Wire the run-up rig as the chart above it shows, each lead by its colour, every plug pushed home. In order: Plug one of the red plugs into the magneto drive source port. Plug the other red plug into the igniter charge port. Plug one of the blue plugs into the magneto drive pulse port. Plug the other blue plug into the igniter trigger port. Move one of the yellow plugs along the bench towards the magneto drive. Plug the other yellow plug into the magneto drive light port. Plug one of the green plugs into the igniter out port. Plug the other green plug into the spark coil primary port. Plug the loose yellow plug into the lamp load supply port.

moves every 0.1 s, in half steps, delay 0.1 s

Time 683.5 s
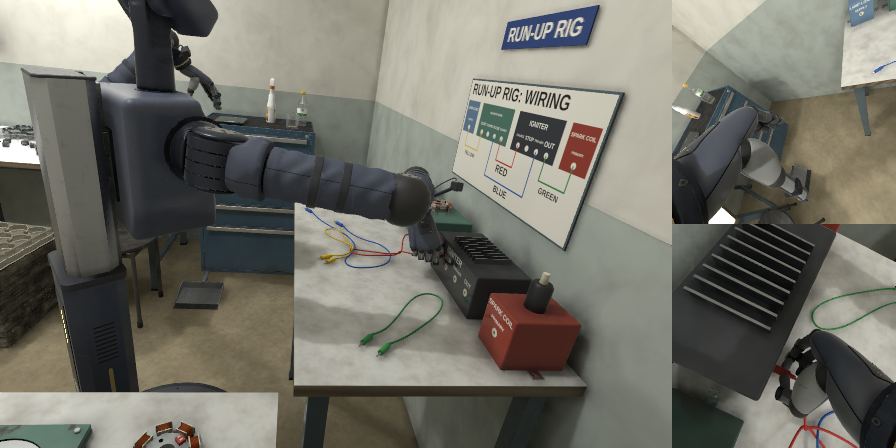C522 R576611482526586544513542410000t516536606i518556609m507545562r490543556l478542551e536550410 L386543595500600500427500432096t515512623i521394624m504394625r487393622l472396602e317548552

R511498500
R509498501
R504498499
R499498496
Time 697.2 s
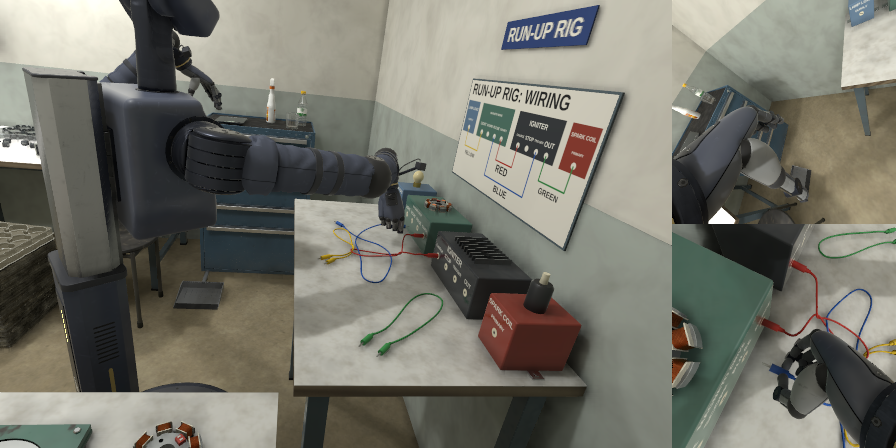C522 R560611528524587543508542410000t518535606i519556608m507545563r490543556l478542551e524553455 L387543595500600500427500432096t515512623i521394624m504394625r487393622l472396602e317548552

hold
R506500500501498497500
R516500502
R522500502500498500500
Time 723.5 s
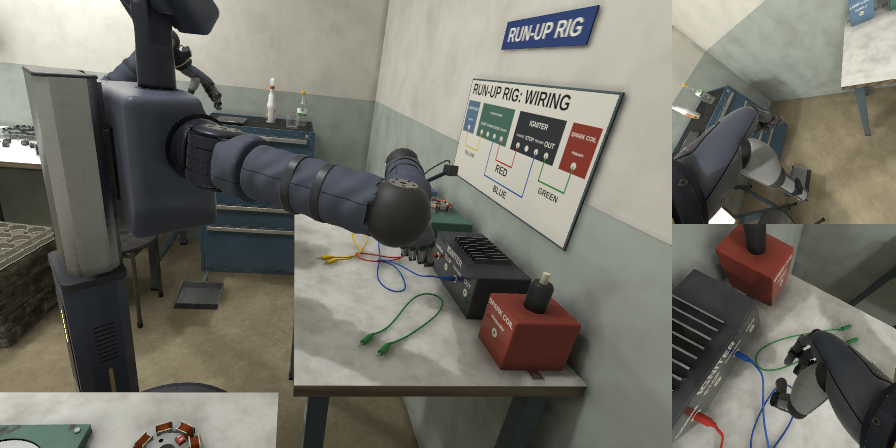C522 R560593448525587542519538409012t518529606i517566607m506544572r490541561l478540555e527543375 L387543595500600500427500432096t515512623i521394624m504394625r487393622l472396602e316548552

R485460478483470500500r500499503
R487462477482468498500m500500501l500500502
R488460479483468496500r500501501
R486460480483468496500r500501501
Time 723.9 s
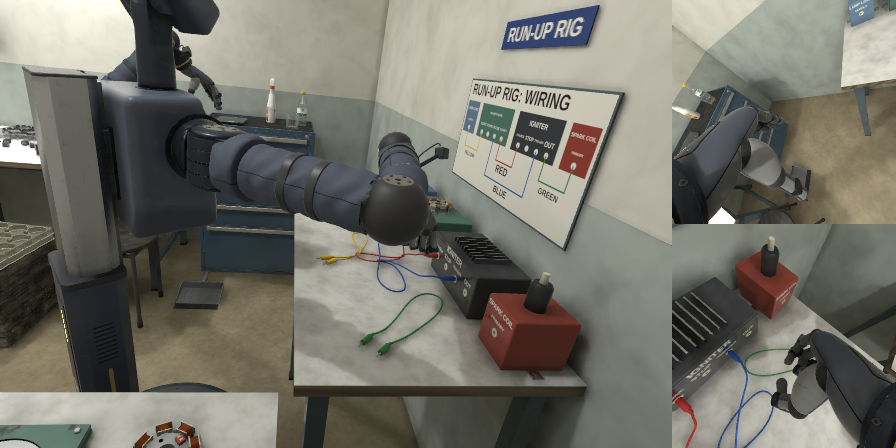C522 R556585443517592535540526412011t517529606i517566607m506543574r490539565l479539559e525541371 L387543595500600500427500432096t515512623i521394624m504394625r487393622l472396602e316548552

R485462478483468496500
R487462477484468493500
R488462479486468491500
R486462480486468491500
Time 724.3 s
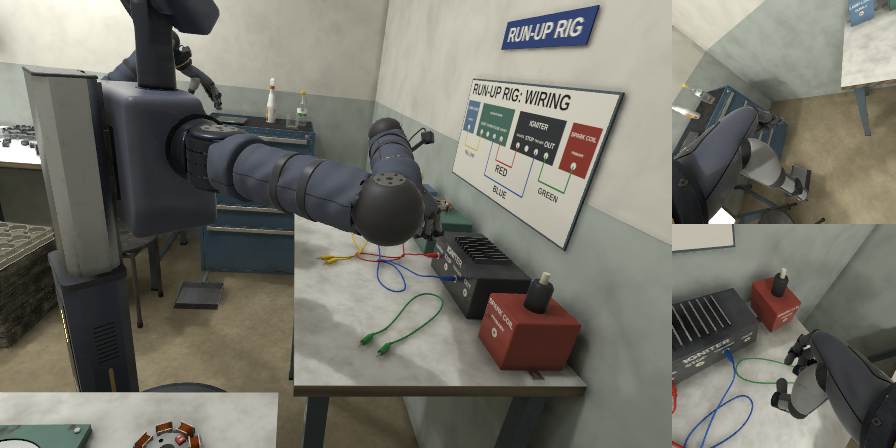C522 R553576438514595527562514422011t517528606i517566607m506543574r490540566l479539559e522540367 L387543595500600500427500432096t515512623i521394624m504394625r487393622l472396602e316548552

R486462480486470491500
R486468482488474492500
R490474485491478493500
R494486490496486495500
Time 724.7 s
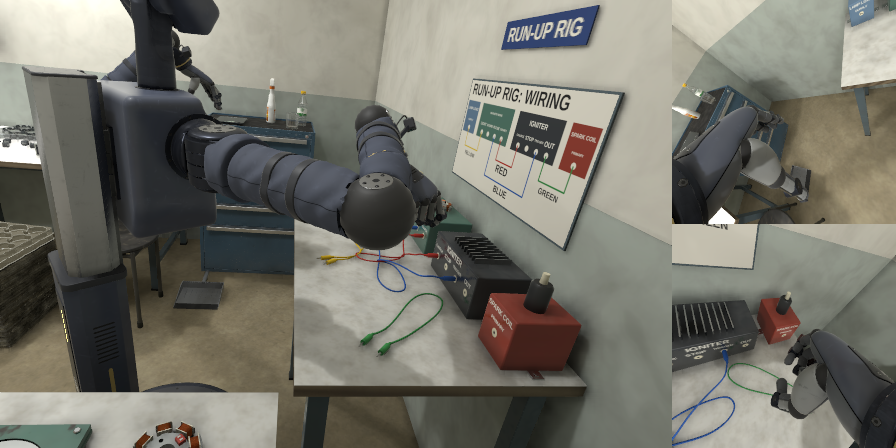C522 R550568433515597520579501438011t517528606i517566607m506543574r490540566l479539559e517539360 L387543595500600500427500432096t515512623i521394624m504394625r487393622l472396602e316548552

hold
R500498500500500500500
hold
R501500502
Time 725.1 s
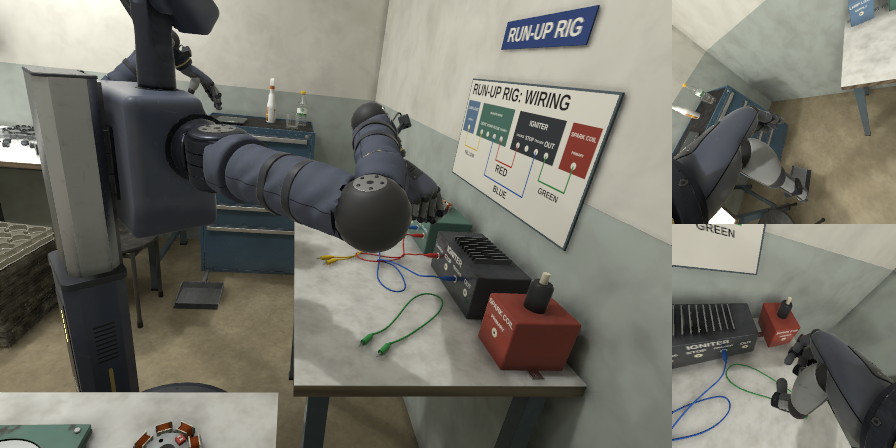C522 R549567432515597520580500440011t517528606i517566607m506543574r490540566l479539559e516539360 L387543595500600500427500432096t515512623i521394624m504394625r487393622l472396602e316548552

B501500499
B505500490
B512500473
R504502499 L507500502 B520499455
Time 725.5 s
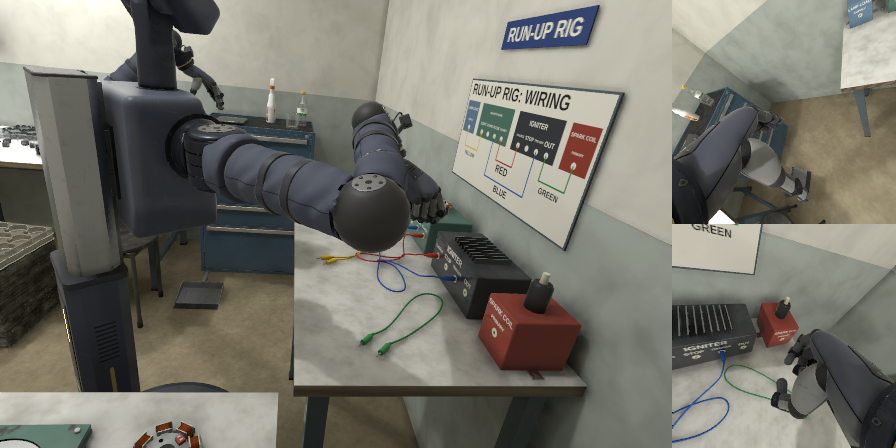C522 R550567430516597520579500438011t517528606i517566607m506543574r490540566l479539559e516539359 L390542596500600500425500434096t515512623i521394624m504394625r487393622l472396602e318548553

B526499443
B528498440
B526499444
L497500499 B521499455
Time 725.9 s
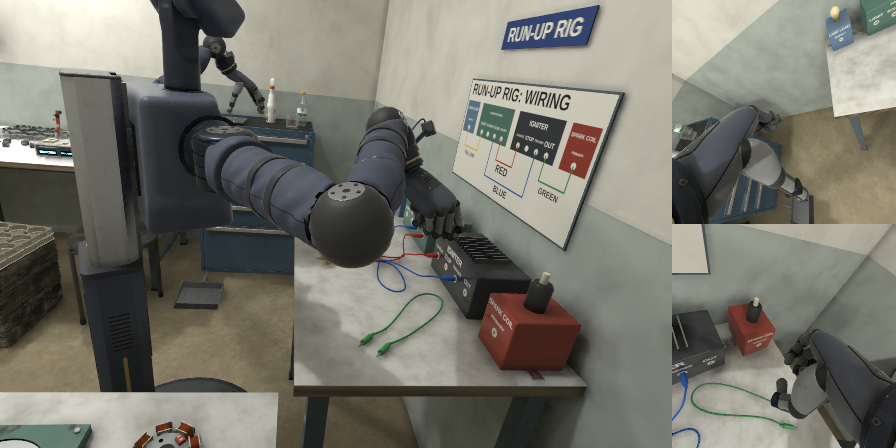C522 R555567412519597517567500426011t517528606i517566607m506543574r490540566l479539559e509539348 L427543603500600500415500448096t515512623i521394624m504394625r487393622l472396602e345548572

B514500471
B506500488
R496498501 L491498499
hold
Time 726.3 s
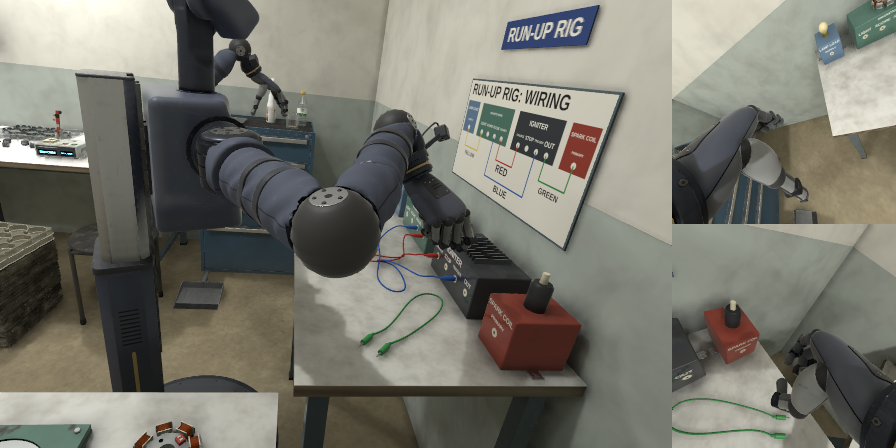C522 R556567404520597516561500421011t517528606i517566607m506543574r490540566l479539559e505539343 L442543604499600500411499454096t515512623i521394624m504394625r487393622l472396602e363547581

hold
hold
hold
hold
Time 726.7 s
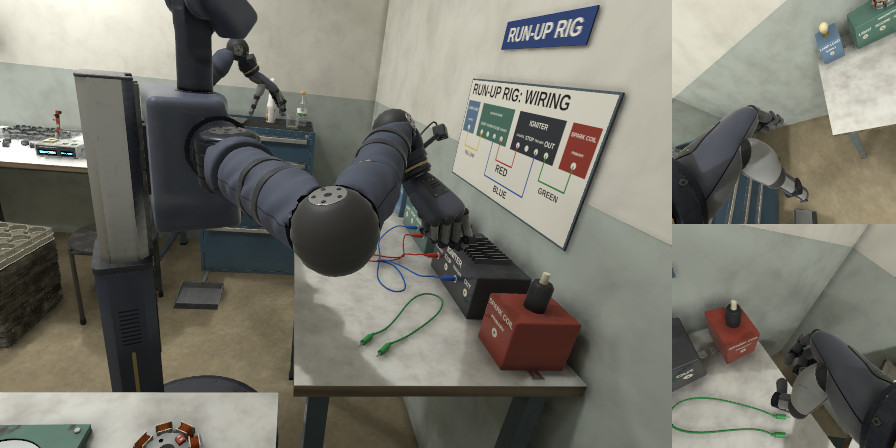C522 R556567404520597516561500421011t517528606i517566607m506543574r490540566l479539559e505539343 L441543604500600500411500454096t515512623i521394624m504394625r487393622l472396602e362548581

hold
L498504501498498501500
L500506500497496499500
L502508499496496500500
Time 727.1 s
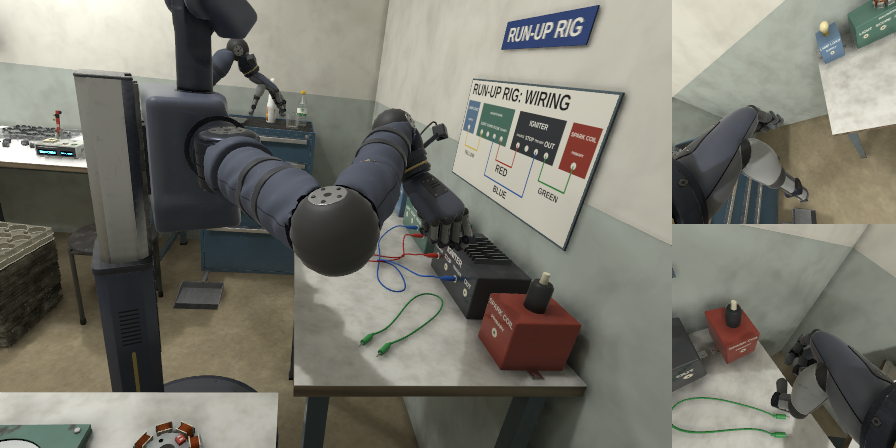C522 R556567404520597516561500421011t517528606i517566607m506543574r490540566l479539559e505539343 L441543604500600499412499453096t515512623i521394624m504394625r487393622l472396602e362548581

L502510499496496500500e505512502
L501512497494494500500e505516502
L503514497494494500500e504510500
L506516498494494500500e504510500
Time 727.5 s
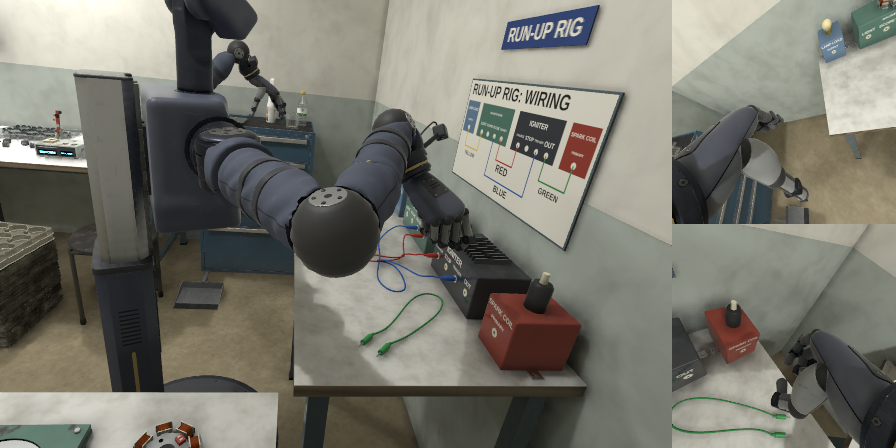C522 R556567405520597516561500421011t517528606i517566607m506543574r490540566l479539559e505539343 L442545603500600495414498449096t515512623i521394624m504394625r487393622l472396602e363550581

L505518496491492499500e504514500
L507520495489492500500e505518502
L510520494491492499500e510518503
L512522493491492499500e510520503
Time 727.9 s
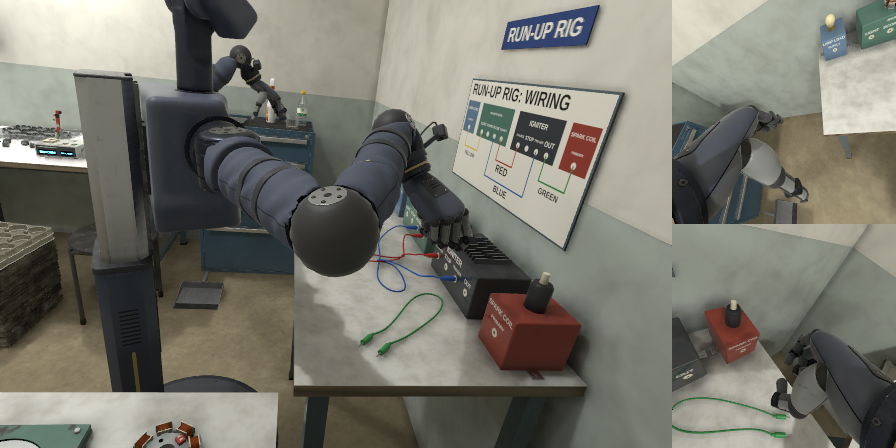C522 R556567404520597516561500421011t517528606i517566607m506543574r490540566l479539559e505539343 L443550602501599488417494445096t515512623i521394624m504394625r487393622l472396602e364553581

L516522492489492498500e512520504
L519524488487490499500e519524505
L521522488487490501500e522520507
L525522486489492500500e522518507
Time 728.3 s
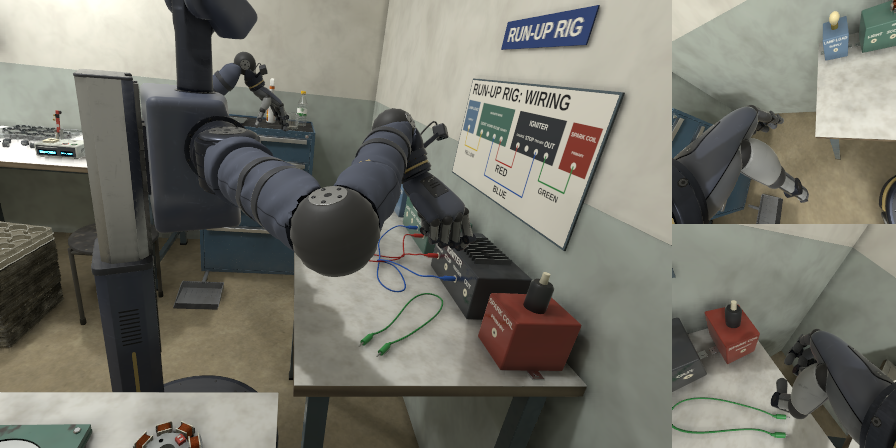C522 R556567404520597516561500421011t517528606i517566607m506543574r490540566l479539559e505539343 L447555600503598480421490440096t515512623i521394624m504394625r487393622l472396602e367557582

L529522482489494500500e527518509
L532520479490494502500e532518511
L534518478490494502500e532516511
L538516477490494502500e532514511
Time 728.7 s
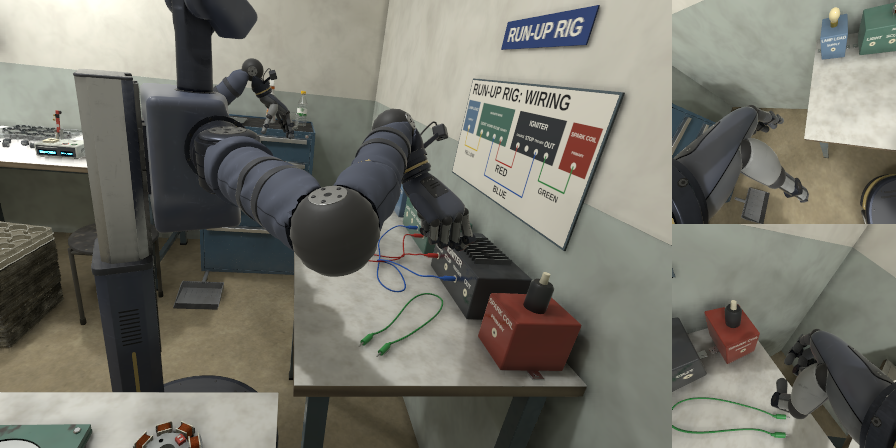C522 R556567404520597516561500421011t517528606i517566607m506543574r490540566l479539559e505539343 L453559595503596472424484437096t515512623i521394624m504394625r487393622l472396602e373561584

L539514474492494501500e537512511
L540510471494496502500e539510513
L541508469494496502500e541506512
L543504468496496501500e541502512
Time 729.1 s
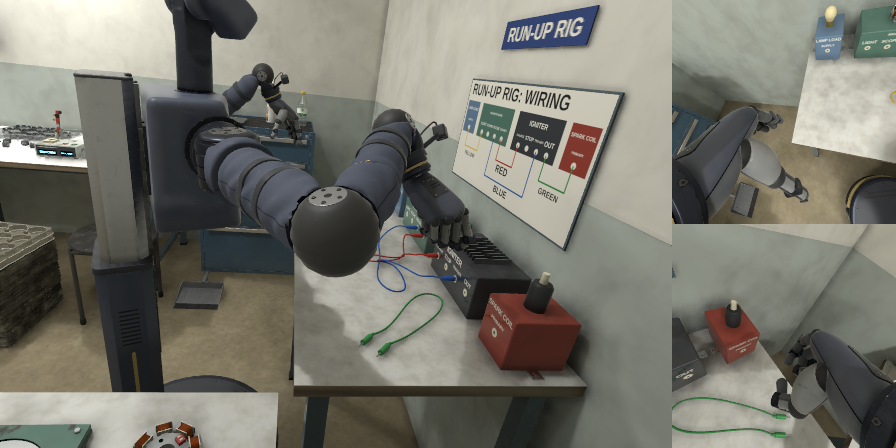C522 R556567404520597516561500421011t517528606i517566607m506543574r490540566l479539559e505539343 L462562589502594467427479435096t515512623i521394624m504394625r487393622l472396602e381563586

L543502468497496503500e544500513
L543500466e544492513
L542496464501498504500e544490513
L540494465503496503500e546484512
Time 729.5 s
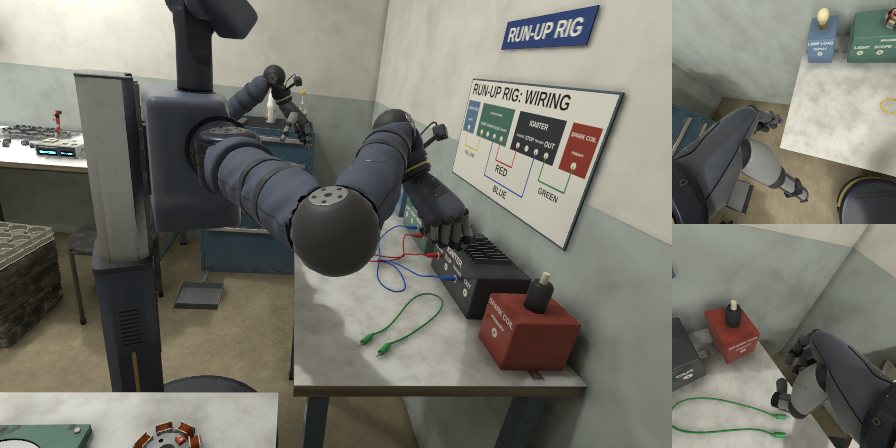C522 R556567404520597516561500421011t517528606i517566607m506543574r490540566l479539559e505539343 L472562582500594465429476434096t515512623i521394624m504394625r487393622l472396602e390563589

L538492466505496502500e543478511
L534490467505496502500e542476509
L533488470505496502500e538472509
L531488471508496503500e538468509
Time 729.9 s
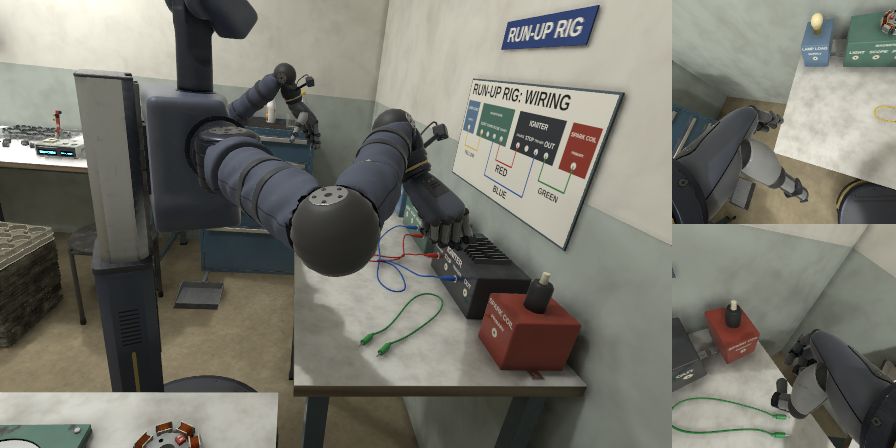C522 R556567404520597516561500421011t517528606i517566607m506543574r490540566l479539559e505539343 L480560574499595469432477431096t515512623i521394624m504394625r487393622l472396602e401558592

L528488472510496503500e537466507
L522486474511494502500e530462505
L519486478511494500500e527460502
L519486482511494500500e522460502
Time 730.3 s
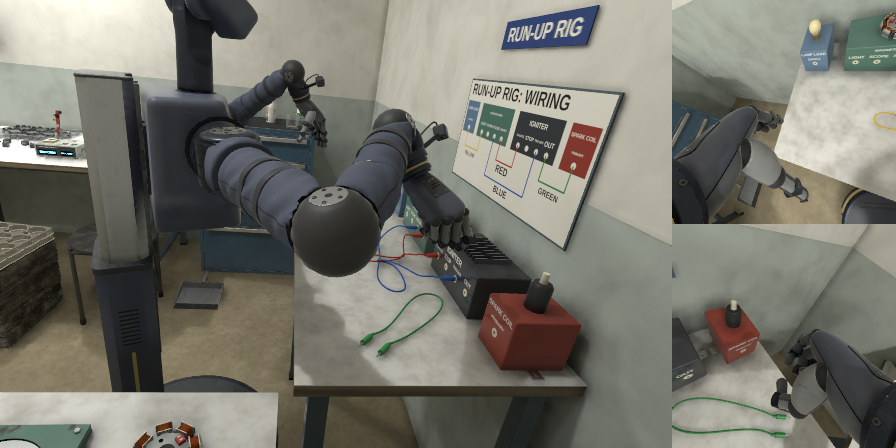C522 R556567404520597516561500421011t517528606i517566607m506543574r490540566l479539559e505539343 L486558569498597477435481426096t515512623i521394624m504394625r487393622l472396602e409550593

L516486485513494501500e524462501
Re500500500 L512486487513494501500e522464500
Re500504500 L509488490511494500500e517466500
Re500504500 L508488493511492500500e513466499
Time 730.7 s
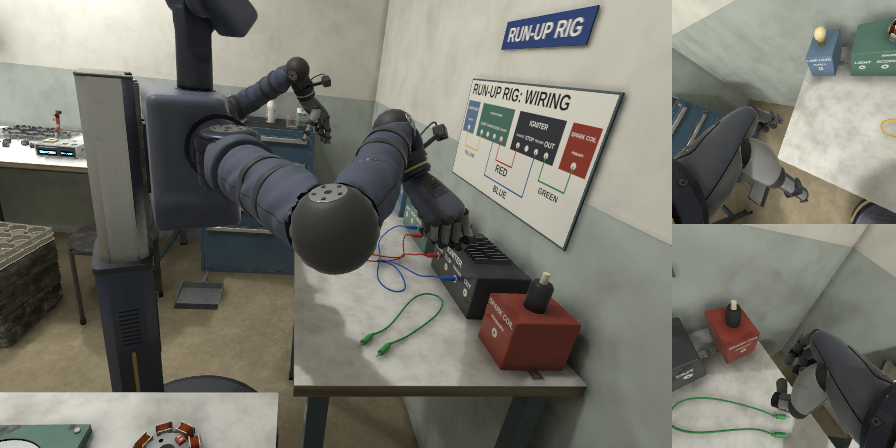C522 R556567404520597516561500421011t517528606i517566607m506543574r490540566l479539559e505538343 L489555566498599486439488422096t515512623i521394624m504394625r487393622l472396602e414542593

L506488493511492500500e512464498
L505488496510494498500e507470497
L504490499510494498500e506476498
L502492499508494499500e506480498
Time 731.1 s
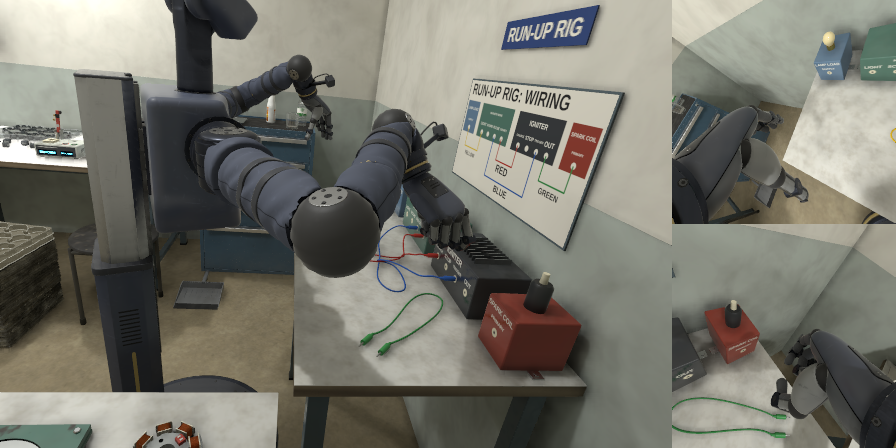C522 R556567404520597516561500421011t517528606i517566607m506543574r490540566l479539559e505539343 L490552565500600495444495417096t515512623i521394624m504394625r487393622l472396602e417533593

L502494499506496500500e502482499
L502494499506498500500
L500494500504498500500e503484497
L500498500502498499500
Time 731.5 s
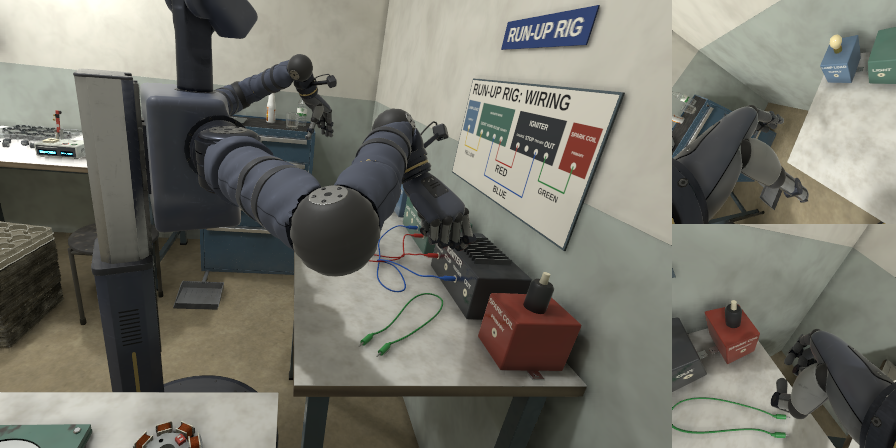C522 R556567404520597516561500421011t517528606i517566607m506543574r490540566l479539559e505539343 L491551565500600499446499416096t515512623i521394624m504394625r487393622l472396602e418531592

L501498502502498499500
hold
L500500500
hold
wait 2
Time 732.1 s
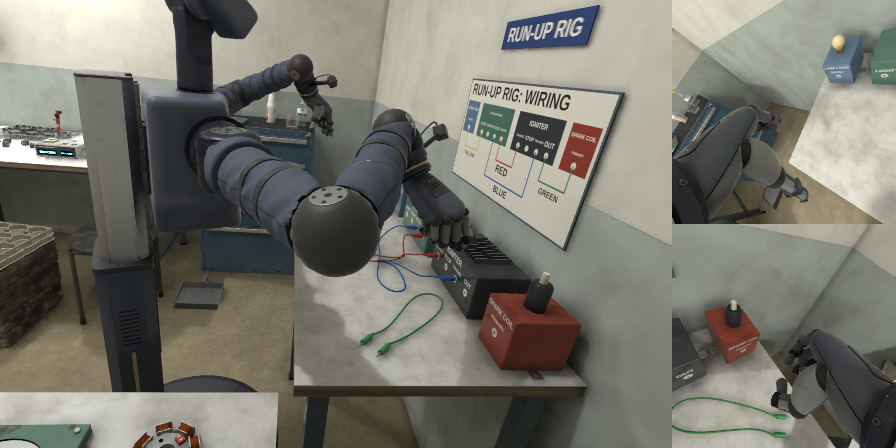C522 R556567404520597516561500421011t517528606i517566607m506543574r490540566l479539559e505539343 L491551565500600500447500415096t515512623i521394624m504394625r487393622l472396602e418529592

Li499500500m500513500r500505501
Li496500500m500539491r500528499l501515506
Li495500500m501555468r501559478l505546502
Li496500500m502544454r502557452l507562477
Lm502520462r503531449l505544453
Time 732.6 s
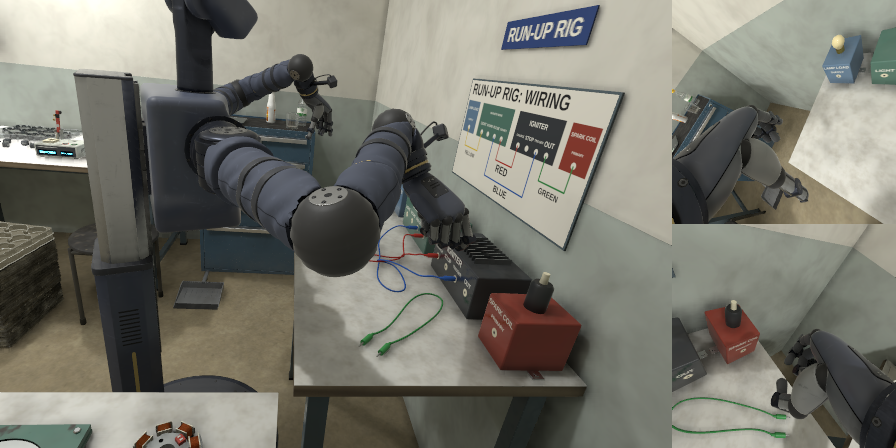C522 R556567404520597516561500421011t517528606i517566607m506543574r490540566l479539559e505539343 L491551565500600500447500415082t515512623i517394624m504436613r486429618l474418609e418529592

Lr501506469l502515461
Ll500500480
hold
L500504494500504500500t500494501i499511501l501500497
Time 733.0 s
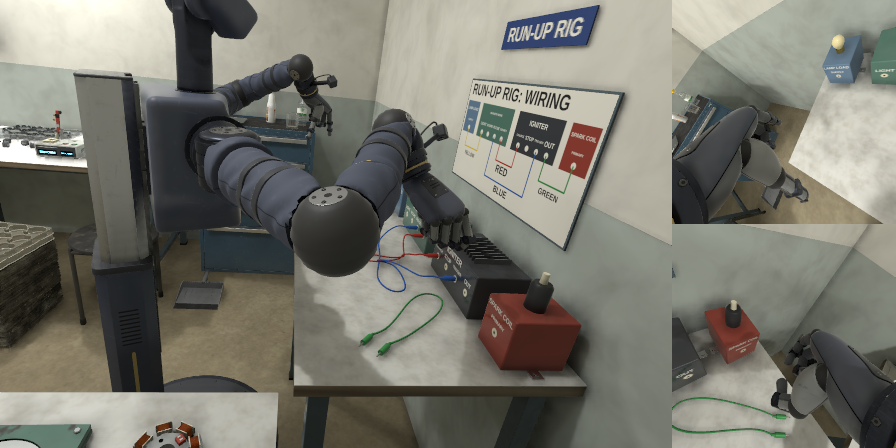C522 R556567404520597516561500421011t517528606i517566607m506543574r490540566l479539559e505539343 L491551565500600500447500415072t515512623i516395624m506456575r490460567l478461562e418529592

L505514479497514499500t500488501i499517499e492496501
L510522466495522498500t500487501i500515496e489490500
L512528454494528496500t500489497i501513485
L515534449494532496500t500489491i501511484
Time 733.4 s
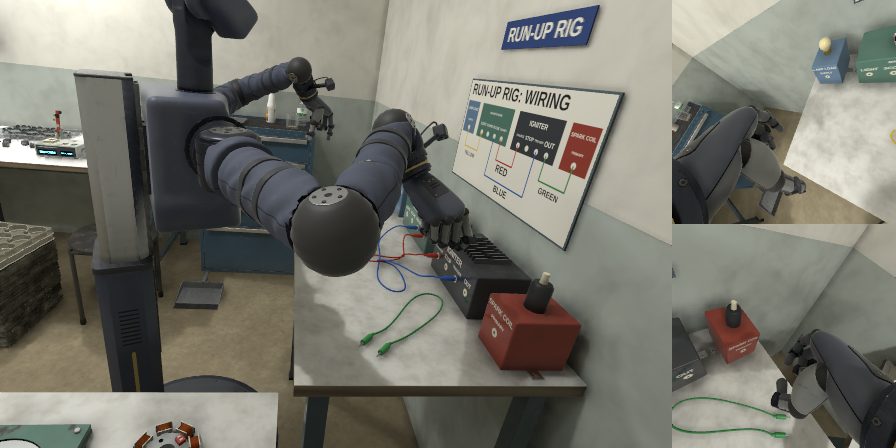C522 R556567404520597516561500421011t517528606i517566607m506543574r490540566l479539559e505539343 L492554561501600498439499421052t515501624i515412623m506456575r490460566l479461560e417528592

L516536447492534497500t500487483i501510489
L516536447492536497500t500490486i501510497
L516536447492536497500t501489491i502511500
L516534447492534497500t501490497i500505500
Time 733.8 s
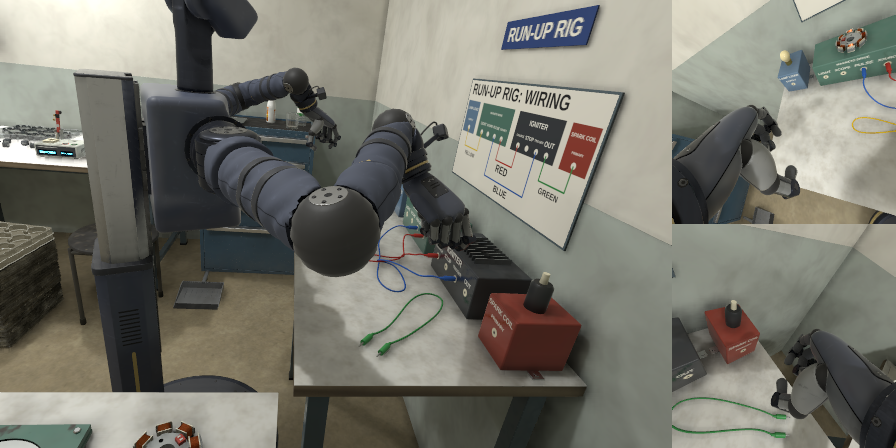C522 R556567404520597516561500421011t517528606i517566607m506543574r490540566l479539559e505539343 L495562549502600493421497439028t516485609i516427608m506456575r490460566l479461560e418532593

L516534447491534499500t501490499i500504500
L516536447491536499500t500498499i500504498m500500499r500500499
L516536447491536499500t500505500i500502500r501500500
L516536447491534499500t501499500
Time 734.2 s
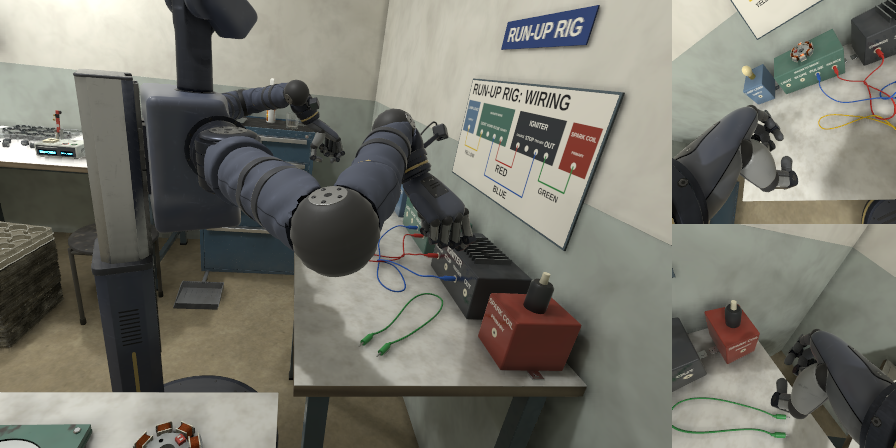C522 R556567404520597516561500421011t517528606i517566607m506543574r490540566l479539559e505539343 L499569537500599487407495463014t517474606i517434607m506456575r490460566l479461560e421537592

L516536447492534501500
L516536447492534501500t500496500r499500500
L518536446492534501500t500498499i501503499
L518536446492536501500t500492497i501509496m500500498r500500497l500500498
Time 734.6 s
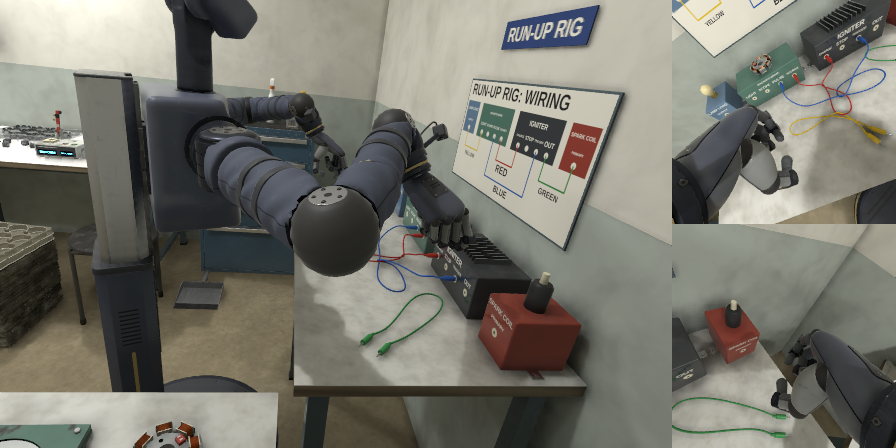C522 R556567404520597516561500421011t517528606i517566607m506543574r490540566l479539559e505539343 L502577525495598482401493489013t517473606i517435608m507456574r490460566l479461559e427542591

L518536446492536501500t500499500i500499500m500500501r501500500l501500500
L516536447493534503500m500500501r500500501l500500501
L516536447493534503500
L518534446494534502500
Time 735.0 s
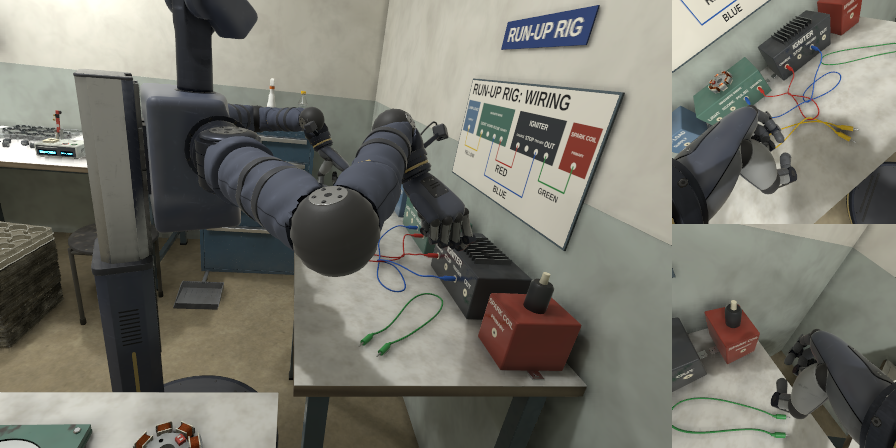C522 R556567404520597516561500421011t517528606i517566607m506543574r490540566l479539559e505539343 L506586511487597478402491520011t517471606i518435607m507456574r490460566l479461560e438550587

L518534446495534504500
L518536446493534505500
L518536446493536505500
L518536446493536505500
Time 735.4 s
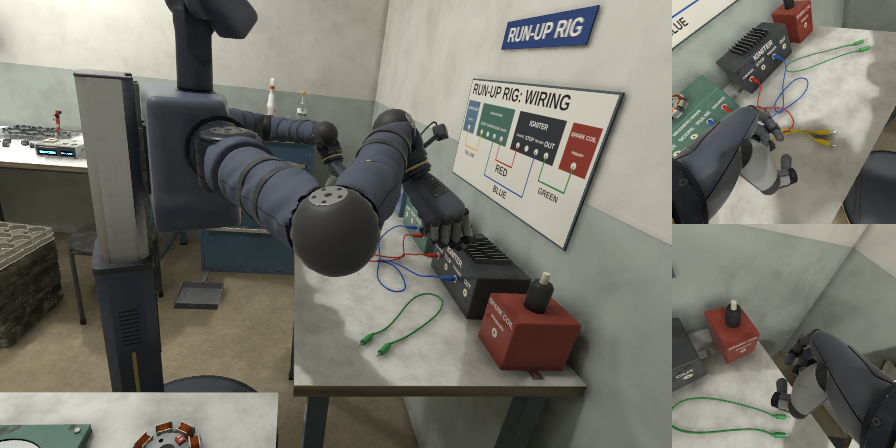C522 R556567404520597516561500421011t517528606i517566607m506543574r490540566l479539559e505539343 L509593500479595479410489543012t517472606i518434608m507456574r490460566l478461560e446554583

L518536446495534504500e551520461
L516538447495532504500
L514540454497528503500
L510542466497520503500
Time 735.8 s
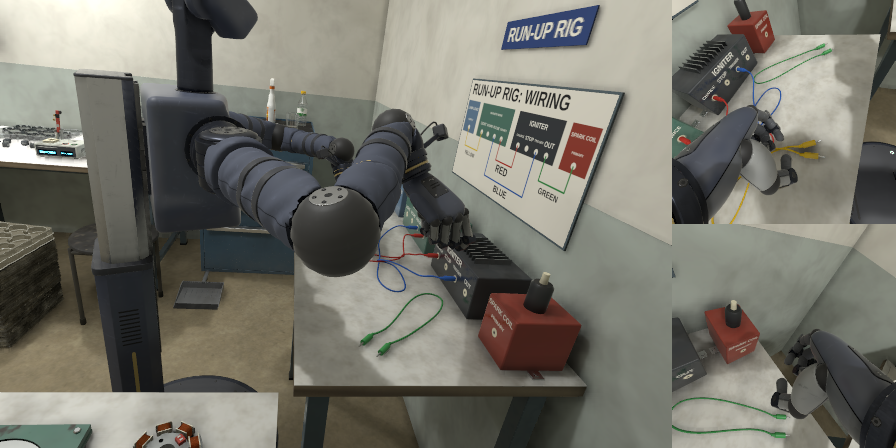C522 R556567404520597516561500421011t517528606i517566607m506543574r490540566l479539559e505539343 L513601489469593482425488565012t517472606i518434608m507456574r490460566l478461560e457560574

L505540481499512503500
L502534493500506500500
L499518498
hold
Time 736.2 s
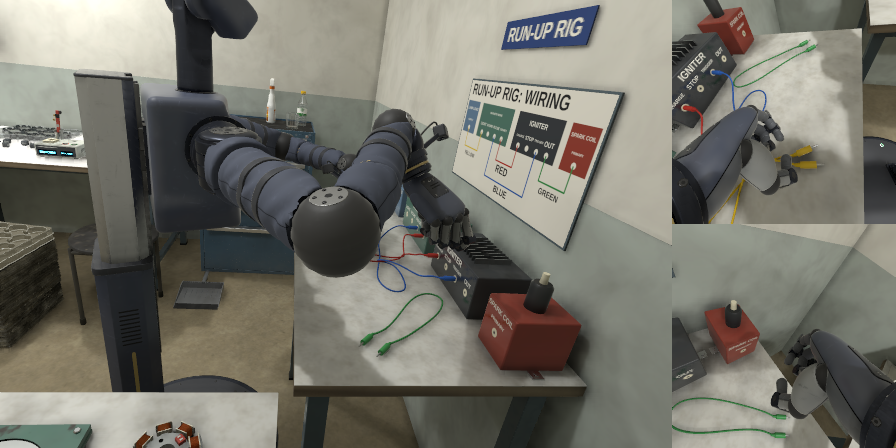C522 R556567404520597516561500421011t517528606i517566607m506543574r490540566l479539559e505539343 L514610483466593484433488573012t517472606i518434608m507456574r490460566l478461560e461565568

hold
L495512493
L488524485500498500500
L485530482
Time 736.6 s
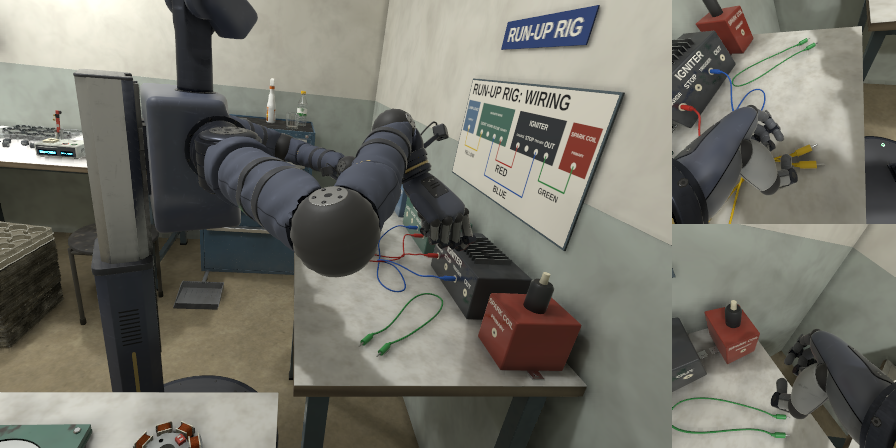C522 R556567404520597516561500421011t517528606i517566607m506543574r490540566l479539559e505539343 L513613482466593484433488573012t517472606i518434608m507456574r490460566l478461560e461567568

L485530484500498500500
L489530487
L492528490
L496522495
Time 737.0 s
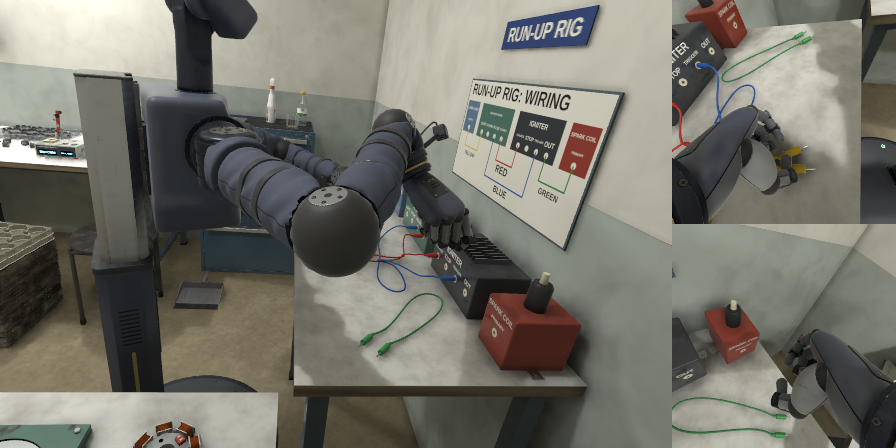C522 R556567404520597516561500421011t517528606i517566607m506543574r490540566l479539559e505539343 L510619479466593484432488572012t517472606i518434608m507456574r490460566l478461560e460571566

L500516500
L500512500
L498508501
Lt499500501
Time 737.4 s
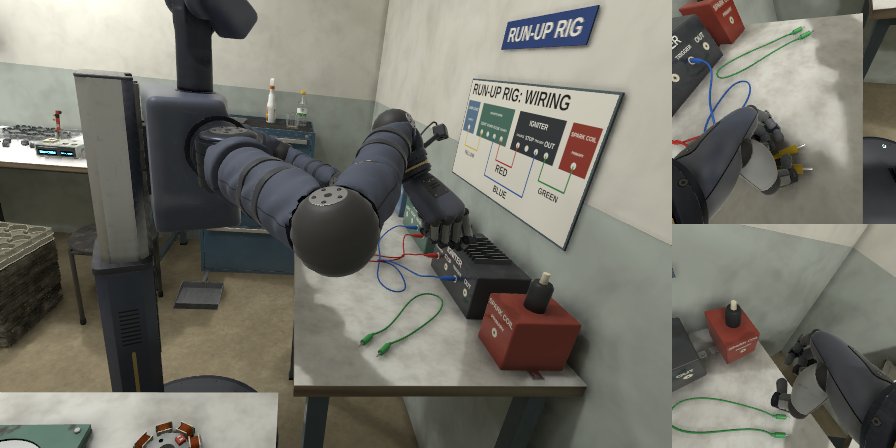C522 R556567404520597516561500421011t517528606i517566607m506543574r490540566l479539559e505539343 L510622479466593484432488572011t518472606i518434608m507456574r490460566l478461560e460572566

hold
hold
Lt499500502i500501500
Lt499496501i500505500
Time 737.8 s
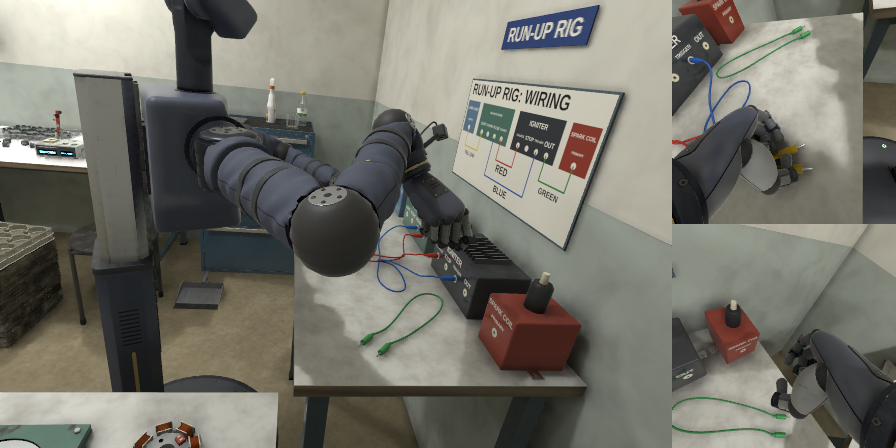C522 R556567404520597516561500421011t517528606i517566607m506543574r490540566l479539559e505539343 L510622479466593484432488572011t518471605i518434608m507456574r490460566l478461560e460572566

hold
Li501505500
Lt499498501i501505500
Li501505500
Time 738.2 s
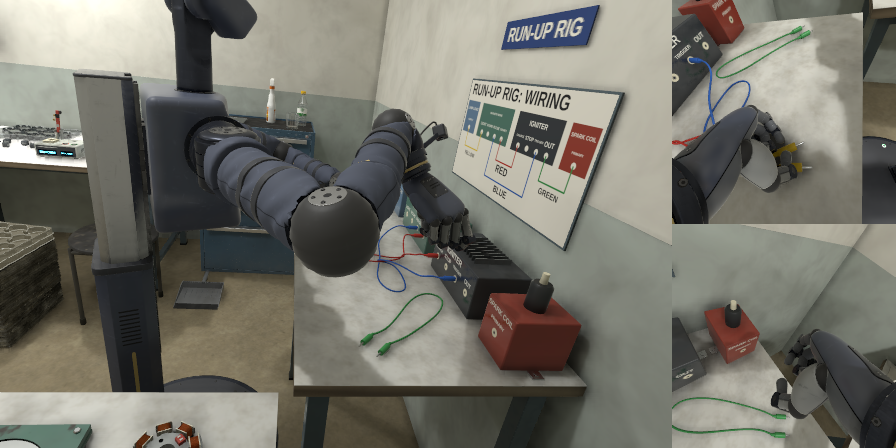C522 R556567404520597516561500421011t517528606i517566607m506543574r490540566l479539559e505539343 L510622479466593484432487572004t519467606i518439608m507456574r490460566l478461560e460572566

Lt498498500i500505500
Lt498501500i500501500
Lt499497498i501504497m500500499r500500499l501500499
Lt500492496i502508494m500500497r500500497l501500497
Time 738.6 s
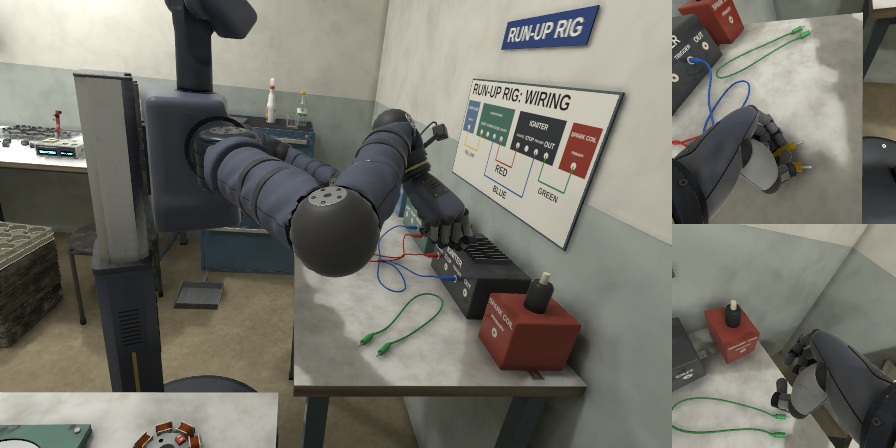C522 R556567404520597516561500421011t517528606i517566607m506543574r490540566l479539559e505539343 L510622479466593484432488572001t519466606i518443608m507456574r490460566l478461560e460572566

Lt500489495i502511493
L501500502m500500497r500500497l501500497
L499492503t500488494i502512493m500500497r500500497e501490504
L500482500m500500497r500500497l500500498e504484505
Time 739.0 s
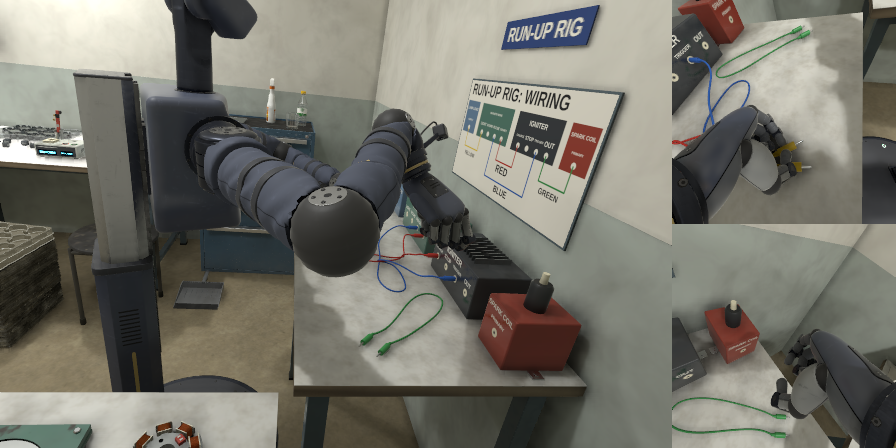C522 R556567404520597516561500421011t517528606i517566607m506543574r490540566l479539559e505539343 L510622479466593484432487572001t519466606i519443608m507456571r490460563l479461557e460572566

L500472500t499491496i501509496m500500497r500500497l500500498
L500464500t499494497i499505497m500500497r500500497l500500498
L500460500t500494497m500500497r500499497l500499498
L498470501m500500497l500499498
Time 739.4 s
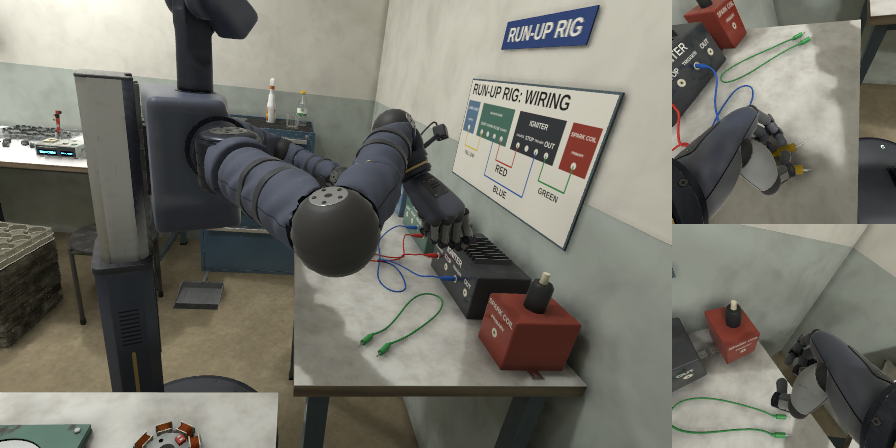C522 R556567404520597516561500421011t517528606i517566607m506543574r490540566l479539559e505539343 L510616479466593484432488572001t518466607i518444608m507456567r490460559l479461554e461568567

Lm500500497r500499498
L500498500
Lm500499499r499499499l500499499
hold
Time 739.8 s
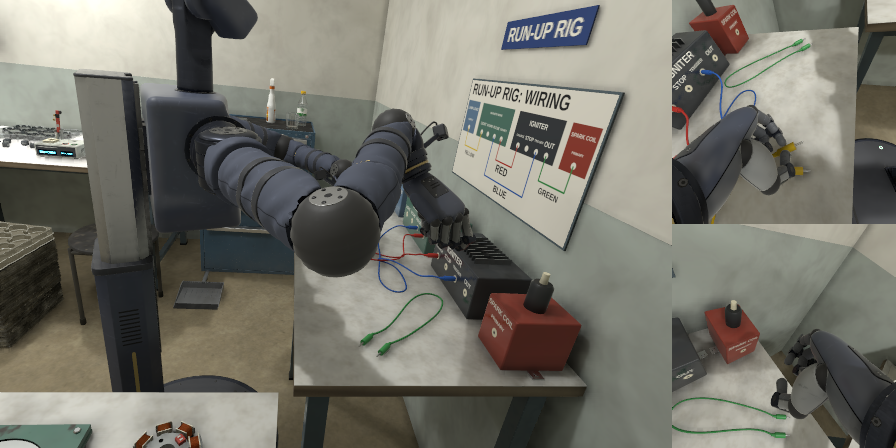C522 R556567404520597516561500421011t517528606i517566607m506543574r490540566l479539559e505539343 L510613479466593484432488572001t518466607i518444608m507456563r490459557l479460552e461566567

hold
L503488507500496500500r500498499l500499499
L506470521500488500500
L510460532503480501500
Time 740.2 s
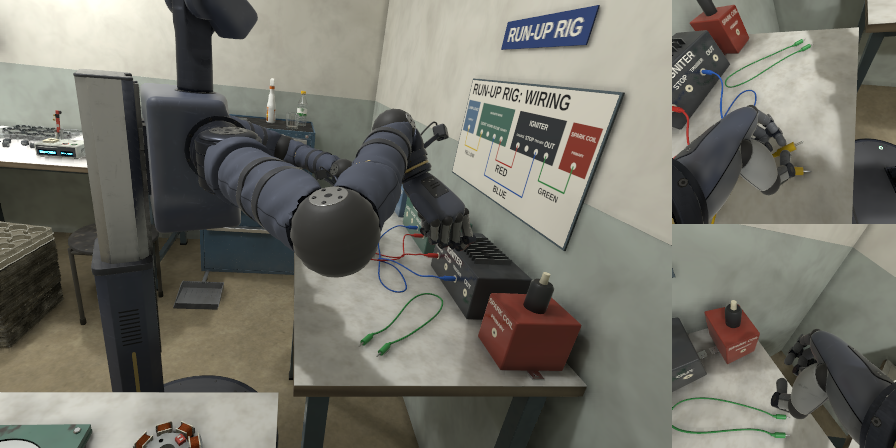C522 R556567404520597516561500421011t517528606i517566607m506543574r490540566l479539559e505539343 L510612479466593483431488572002t518466607i518444608m507455563r490458556l478458551e461566568

L512462541503474501500
L513472549503470503500
L514484552503468503500
L515494554503468503500
